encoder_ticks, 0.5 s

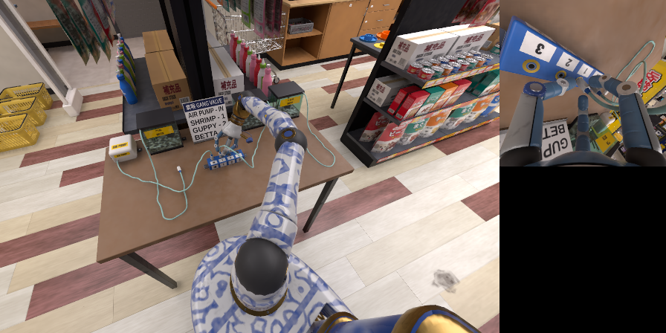R joints 67 81 74 57 141 -88 88, 539 -258 860, 4 56 -82, 23 80 56, 27, tips 0 -20 145, 19 8 145, -20 12 146. Torso joints 498. Camera -5 97 1518, 46 -45 -77, -70 -72 0
2811,2968,2892,2692,3647,1044,3054,27,0,-20,145,19,8,145,-20,12,146,498

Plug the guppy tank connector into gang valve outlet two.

2854,2933,2896,2662,3587,1029,2880,39,0,-28,146,24,13,147,-24,14,146,498
